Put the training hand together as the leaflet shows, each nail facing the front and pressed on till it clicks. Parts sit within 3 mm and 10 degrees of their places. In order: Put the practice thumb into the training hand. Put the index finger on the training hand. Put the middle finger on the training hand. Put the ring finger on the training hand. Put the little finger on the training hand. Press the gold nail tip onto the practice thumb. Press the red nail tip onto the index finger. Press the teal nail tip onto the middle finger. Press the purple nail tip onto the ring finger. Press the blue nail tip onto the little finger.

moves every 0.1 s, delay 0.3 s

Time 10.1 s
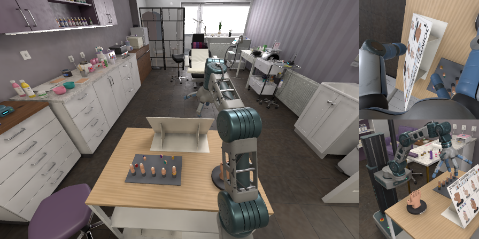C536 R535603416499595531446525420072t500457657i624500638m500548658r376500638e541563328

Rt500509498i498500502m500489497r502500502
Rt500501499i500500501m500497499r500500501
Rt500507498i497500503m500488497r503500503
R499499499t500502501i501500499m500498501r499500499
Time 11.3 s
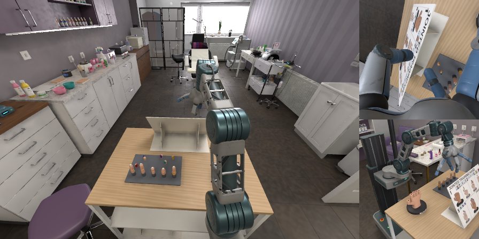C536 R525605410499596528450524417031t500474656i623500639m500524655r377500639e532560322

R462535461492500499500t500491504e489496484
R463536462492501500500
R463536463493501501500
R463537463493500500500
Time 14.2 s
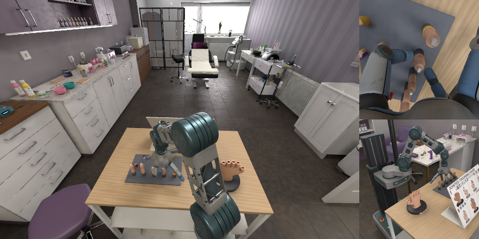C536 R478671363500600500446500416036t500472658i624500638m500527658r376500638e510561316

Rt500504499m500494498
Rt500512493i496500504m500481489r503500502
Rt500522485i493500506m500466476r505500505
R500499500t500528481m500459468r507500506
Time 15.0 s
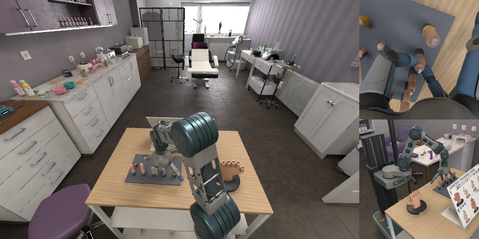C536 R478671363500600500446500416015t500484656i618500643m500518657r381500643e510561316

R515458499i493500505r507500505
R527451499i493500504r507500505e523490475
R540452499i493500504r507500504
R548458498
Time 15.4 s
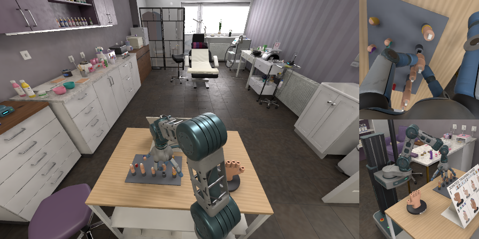C536 R480659363500600500446500416015t500484656i610500649m500518657r390500649e513558311

R555466498499501499500i494500503m500459468
R559471497r504500502
R561476496i496500502r505500502
R563480497
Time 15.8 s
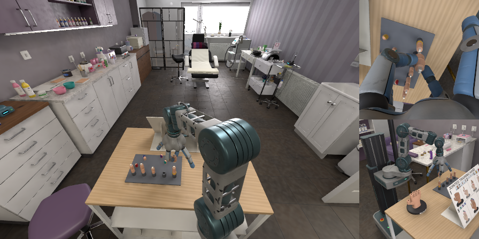C536 R497640362499600501446500416015t500484656i603500653m500518657r397500653e525554300

R565484498
R565488497499501500500
R566492497
R566495497500501499500e515500495
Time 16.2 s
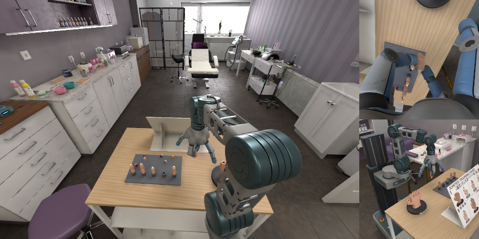C536 R523630360499600501446500416015t500484656i598500656m500518657r402500655e537554291

R565499497500501499500
R564503497
R565510497
R561516497500501499500
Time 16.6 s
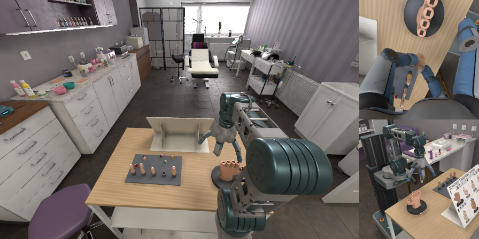C536 R551627359499600500445500417015t500484656i598500656m500518657r403500655e546554287

R548523498
R535528499
R519525499
R508519499
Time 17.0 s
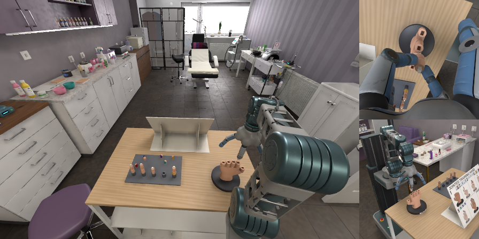C536 R577632357499600500444499417015t500484656i598500656m500518657r403500655e554554289

R501510500
Rt500525484i499500500m500459467
hold
hold
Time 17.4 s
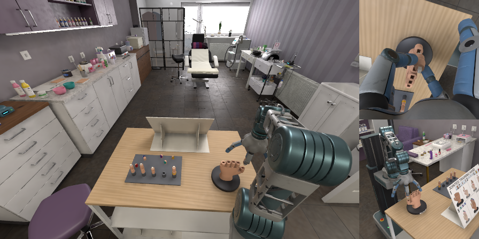C536 R585641356500600500444499417015t500484656i598500656m500518657r403500655e560553293

R498502500500502500500
R496505500500503500500
R497507500
R499508499
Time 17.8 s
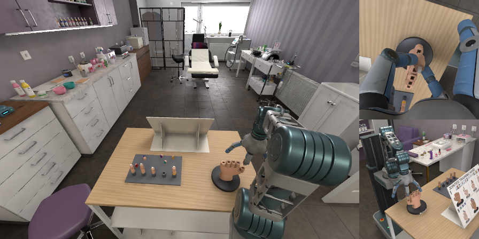C536 R585642356500600500443500418015t500484656i597500656m500518657r403500655e559553293

R500510499
R500510500
R500510500
R500509500
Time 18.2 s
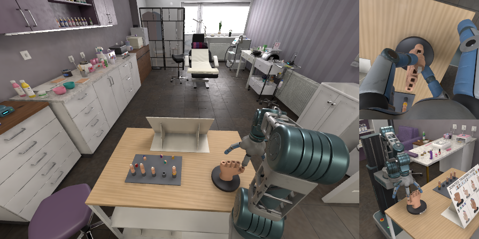C536 R584645356500600500442500419015t500484656i597500656m500518657r403500655e559553294

R500509500
R500509500
R500507500
R499505500
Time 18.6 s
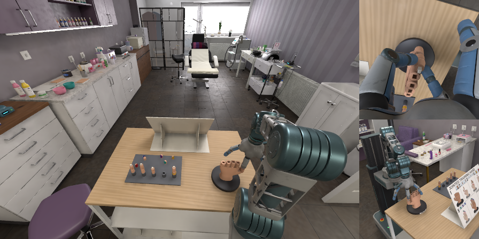C536 R584649356500600500442500419015t500484656i597500656m500518657r403500655e560554295

R499503500
hold
hold
Rt500513493m500477486
Rt500501500m500501500
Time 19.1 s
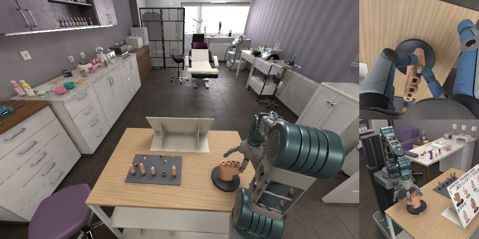C536 R584651357500600500441500419015t500483656i597500656m500517657r403500655e560554297

Rt500498500m500502500
Rt500496500m500504500
Rt500494500i508500496m500506500r492500496
Rt500494500i515500492m500506500r486500492
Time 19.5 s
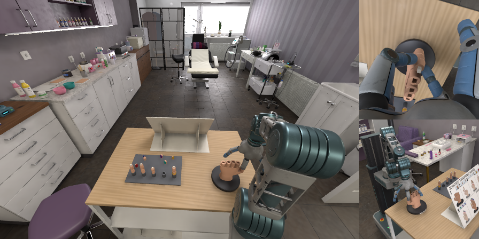C536 R584651357500600500441500419018t500482656i597500656m500519657r403500655e560554297

Rt500495501i519500488r485500491
Rt500498501i517500489m500502500r486500491
R500495500i513500490r489500493
R500487500t500501500r491500494
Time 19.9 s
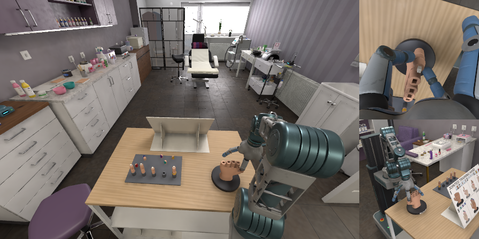C536 R584652356500600500442500419030t500475657i606500651m500525657r394500651e561554297

R490478501500503500500i505500496r493500494
R474471501500507500500e481500488
R457472502500512500500r497500497
R443478503500516500500
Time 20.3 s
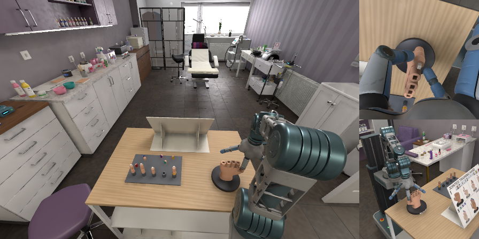C536 R583648356500600500441500419033t500474657i622500640m500526657r380500642e560554295

R436486503499518500500
R433492504499519501500r499500499
R432496504499519501500
R432499503500518501500
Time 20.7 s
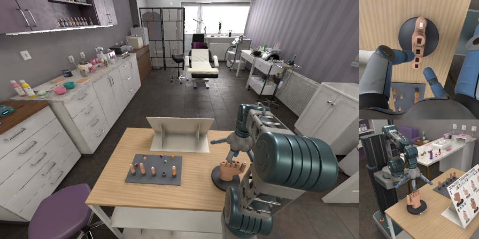C536 R564638358500600501427501432032t500475657i623500639m500526657r377500639e550554290

R432501504500518501500
R433502504500519501500e471499509
R433504504500519501500
R432505503500519500500
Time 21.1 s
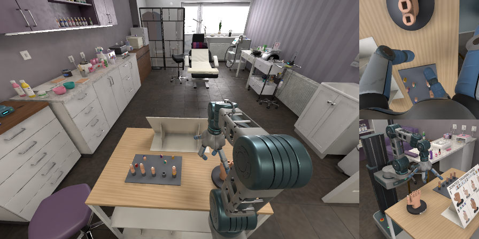C536 R534636359500600500411500455032t500475657i624500639m500526657r376500638e540554289

R433506503500519500500
R433507503500518501500
R433508503500518501500
R434509504501519501500
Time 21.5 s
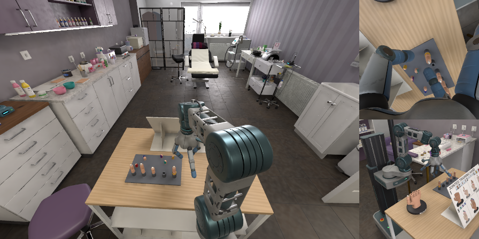C536 R506638361501600500402501482032t500475657i624500639m500526657r376500638e527554294

R434510504501519501500
R433511504501518501500
R434512504501518501500
R434514504500518501500
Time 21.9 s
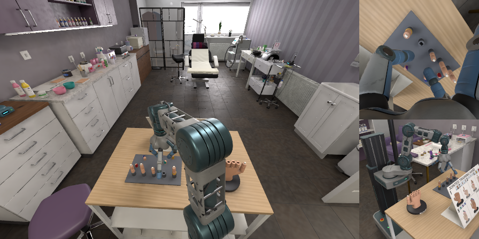C536 R477642363501600500401501510032t500475657i624500639m500526657r376500638e513556302

R440515504500517501500
R448517504501515501500
R461516503501511501500
R475513502501507501500
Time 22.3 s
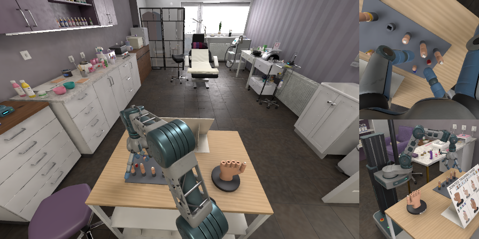C536 R449647365501600499407501536032t500475657i624500639m500526657r376500638e495563310

R488509502
hold
hold
hold
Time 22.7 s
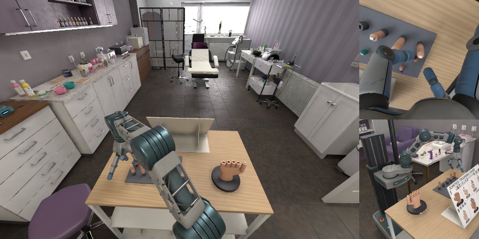C536 R434653366501600499413501550032t500475657i624500639m500526657r376500638e482572315

hold
hold
R501505501
R501510501
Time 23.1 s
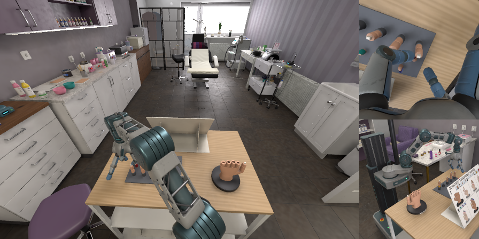C536 R433654366500600500413500550032t500475657i624500639m500526657r376500638e481572315

R500515500
R500518500
R500519500
R501518500
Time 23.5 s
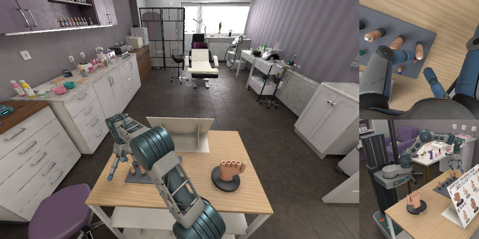C536 R433657366500600500413500550032t500475657i624500639m500526657r376500638e481573315

R500515500
R500510500
R500505500
hold
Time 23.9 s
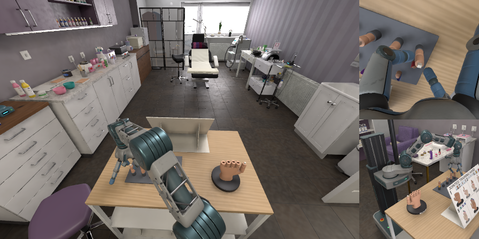C536 R433665366500600500413500550032t500475657i624500639m500526657r376500638e480575317

hold
Rt500505500m500495500
Rt500511500m500489500
Rt500511500m500489500
Rt500503499m500496499
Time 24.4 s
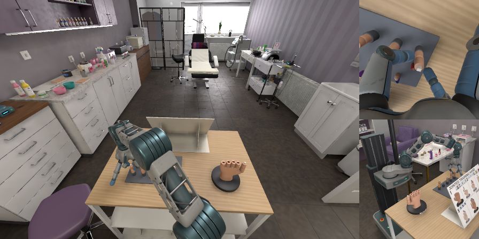C536 R433667366500600500413500550032t500475657i624500639m500526657r376500638e480575317

Rt500511493i498500502m500482490r502500502
Rt500521486i495500504m500468477r505500505
R501499500t500527482i493500506m500461469r507500506
R501493500i493500506r507500506
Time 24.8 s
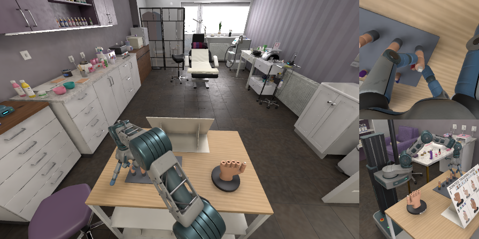C536 R433666366500600500413500550016t500483657i624500639m500518658r376500638e480575317

R501485500i493500505m500462471r507500506
R501474499t500525484i493500505r507500505
R504465499i493500505r506500504e506490491
R514455500i493500505r505500503e513485489
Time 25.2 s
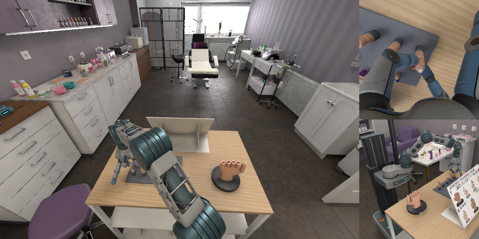C536 R433665366500600500413500550012t500485655i617500645m500516656r383500644e480575317

R525448499i493500505r506500504e521480488
R539449499i495500503r507500504
R548455498i499500500r507500504
R555463497499501500500
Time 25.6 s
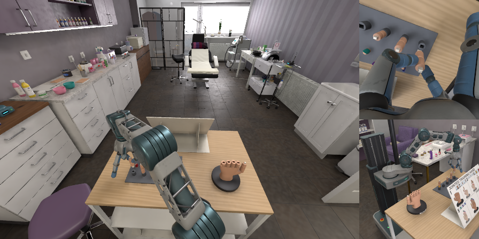C536 R438648366500600500413500550012t500485655i608500651m500516656r390500649e484570314

R561470497i499500500r504500502
R564476497i495500502r504500502
R565480497
R566485497499501499500i494500503r503500501
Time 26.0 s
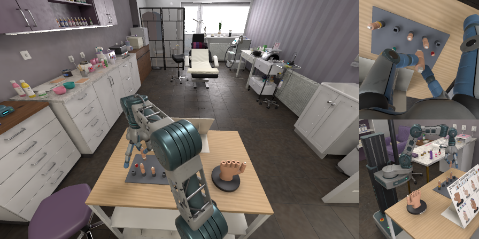C536 R458630365499600500414499550012t500485655i606500652m500516656r397500654e498560307

R567488497e528494481
R567490497
R567492496500501499500
R568495497
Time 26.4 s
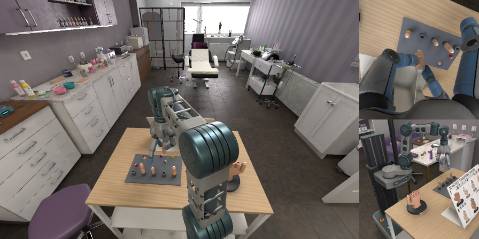C536 R486622363499600500414499551012t500485655i600500655m500516656r401500655e514555298

R568497497
R568499497
R568501497499501499500
R568503497
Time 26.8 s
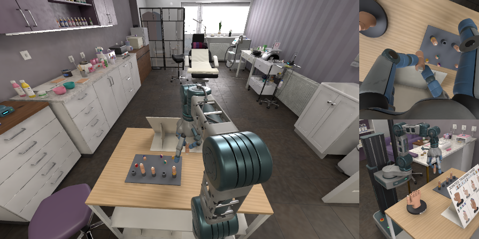C536 R514619361499600501415499552012t500485655i598500656m500516656r402500655e525553290

R567504497
R567506497500501499500e516500505
R565508497e516500508
R557511497500501499500
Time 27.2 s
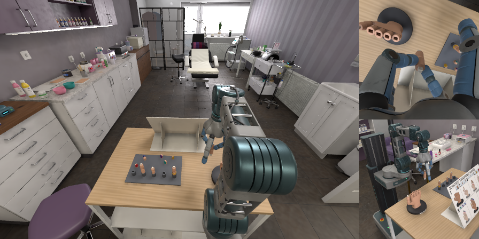C536 R543620359499600500415499552012t500485655i598500656m500516656r402500655e534554288

R548513498
R532512499
R518511499
R507507500
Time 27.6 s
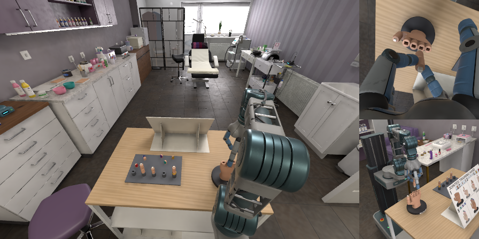C536 R569624358499600500415499553012t500485655i598500656m500516656r402500655e541554290

R502502500t500524484i499500500m500462470r501500501
hold
hold
R500506501
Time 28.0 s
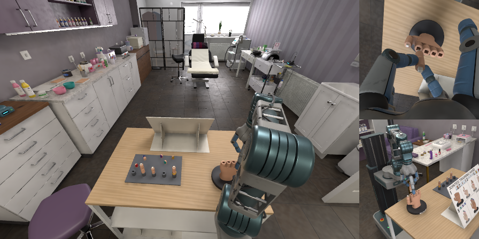C536 R576627357500600500415500553012t500485655i598500656m500516656r402500655e545553293

R500511502500499500500
R500513502
R500511501
R500510500
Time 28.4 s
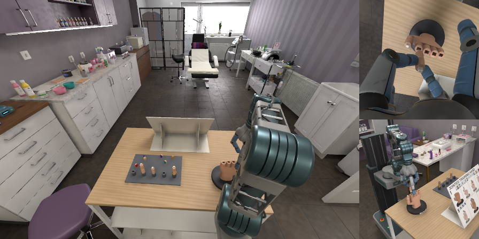C536 R576629358500600500415500553012t500485655i597500656m500516656r403500656e545553293

R500509500
R501509500
R500509500
R500507500
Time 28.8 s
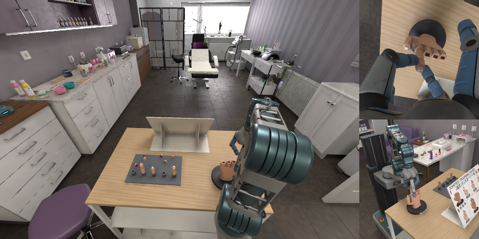C536 R576634358500600500415500553012t500485655i597500656m500516656r403500656e546553294

R500504500
R500502500
hold
hold
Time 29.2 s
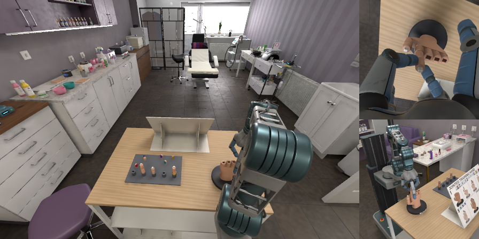C536 R576637358500600500415500553012t500485655i597500656m500516656r403500656e546553295

Rt500513493m500478487
Rt500500501m500500501
Rt500498500m500502500
R500502500t500496500m500504500
Rt500494500i508500496m500506500r492500496
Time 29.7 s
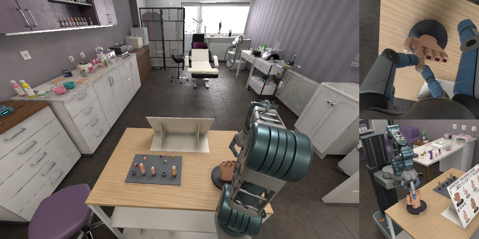C536 R576637358500600500415500553013t500485655i597500656m500516656r403500656e546553295

Rt500492501i517500490m500507500r485500491
Rm500505501r481500488
Rt500497501i518500488r483500488
R500495500r488500491
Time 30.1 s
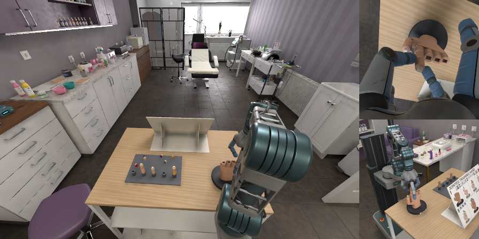C536 R576638358500600500415500553023t500479656i600500654m500521657r399500655e546553295

R500487500i510500493r492500493
R494477500r495500496
R483467501500502500500r497500497
R466468501500506500500i501500499
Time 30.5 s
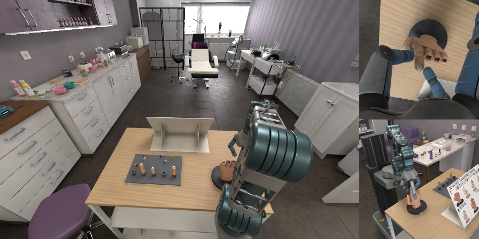C536 R576636358500600500415500553032t500475657i620500642m500525657r381500642e546553295

R448479502500509500500r499500499
R436491503499510500500
R433499503499510501500
R434505503500511501500
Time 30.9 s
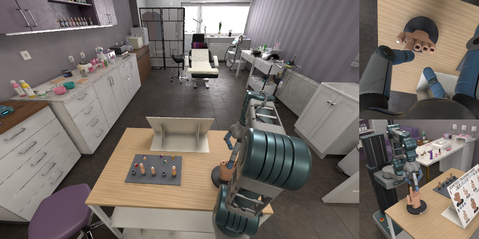C536 R566624358500600500418500558032t500475657i624500639m500525657r377500638e542554291

R434508503500511501500e476499500
R433510503500511501500
R434512503500511500500
R436514503500510501500
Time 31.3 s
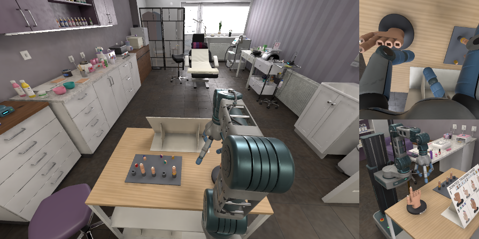C536 R538624360500600500429500570032t500475657i624500639m500525657r376500638e533554288

R436516503500510501500
R436517503501510501500
R435518503501510501500
R436519503501510501500
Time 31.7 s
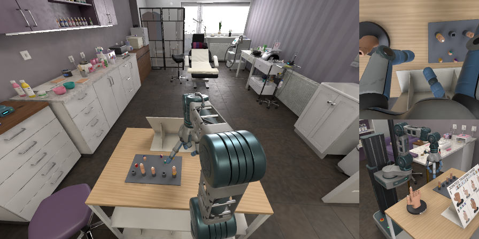C536 R506631362501600499443501582032t500475657i624500639m500525657r376500638e520554293

R437521503500510501500
R437522503500510501500
R438523503501510501500
R443524503501509501500
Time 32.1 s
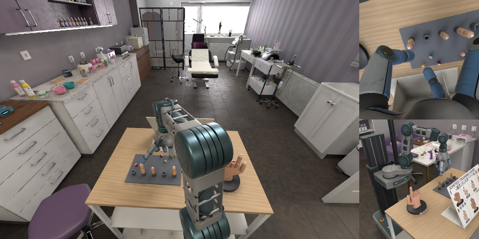C536 R482638363501600500454501589032t500475657i624500639m500525657r376500638e511555298

R452524503501508501500
R465521503501506501500
R479517502501503501500
R490511501500501501500
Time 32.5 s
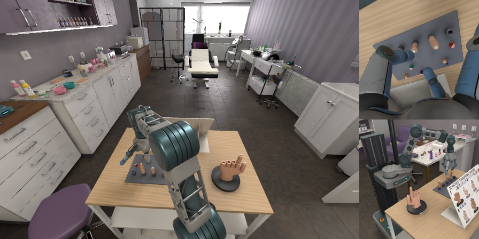C536 R457647364501600499468501595032t500475657i624500639m500525657r376500638e497561307

R497505501
hold
hold
hold
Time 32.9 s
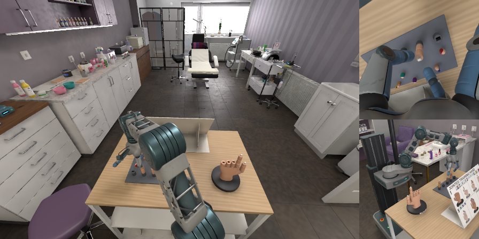C536 R448654365501600499472501596032t500475657i624500639m500525657r376500638e489566310

hold
R501505500
R501510500
R500516500
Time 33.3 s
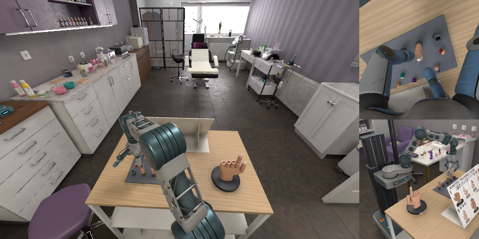C536 R448654365500600499472501596032t500475657i624500639m500525657r376500638e489566311

R500518500
R500516500
R500512500
hold
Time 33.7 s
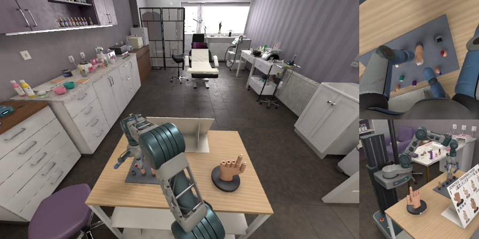C536 R448659365500600499472501596032t500475657i624500639m500525657r376500638e489566312

R500501500
hold
hold
Rt500512500m500488500
